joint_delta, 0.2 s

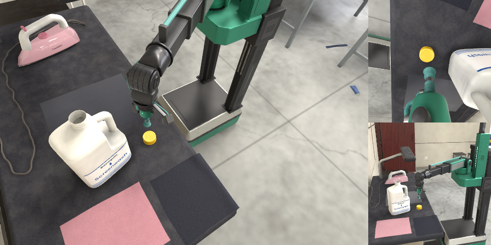R joints -37 92 106 141 0 -87 -81, 642 451 1003, 7 5 -100, 88 48 8, 40. Torso joints 674. Camera 788 829 1618, -34 -44 -83, -84 55 6

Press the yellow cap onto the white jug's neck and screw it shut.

R500478506506498479510500
